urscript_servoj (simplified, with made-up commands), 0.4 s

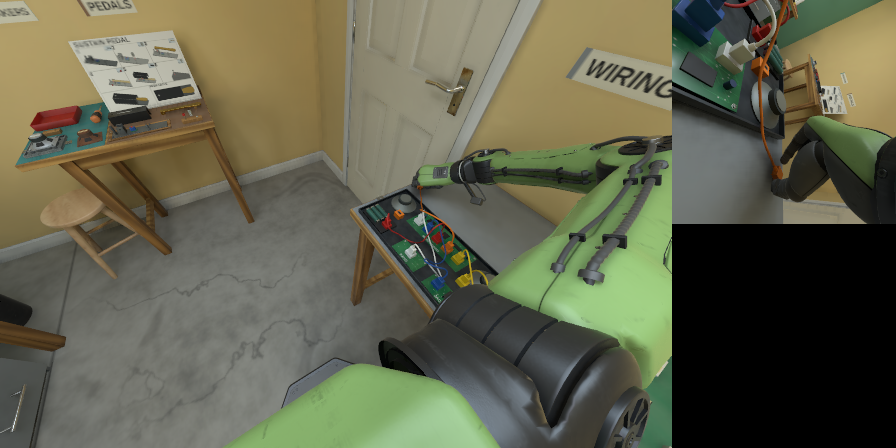R joints -39 97 77 25 38, 483 -570 20, 48 -33 -82, 60 80 3, 14, tips 15 27 125, 15 67 126, 6 43 74, -10 40 66. Torso joints 591. Base. Head -29 52. Camera 116 -37 538, 55 -30 -78, -48 -88 0
servoj([-0.6765, 1.6921, 1.3506, 0.4426, 0.6686])
rq_move(219)
set_thumb([0.015, 0.027, 0.125])
set_index([0.015, 0.067, 0.126])
set_middle([0.006, 0.043, 0.074])
set_ring([-0.010, 0.040, 0.066])
set_torso([0.591])
set_base([0.000, 0.000, 0.0000])
set_head([-0.4997, 0.8993])

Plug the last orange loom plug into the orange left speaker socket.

servoj([-0.6768, 1.6744, 1.4067, 0.3198, 0.6467])
rq_move(220)
set_index([0.015, 0.067, 0.125])
set_middle([0.007, 0.043, 0.074])
set_ring([-0.010, 0.041, 0.066])
set_base([0.000, 0.000, -0.0002])
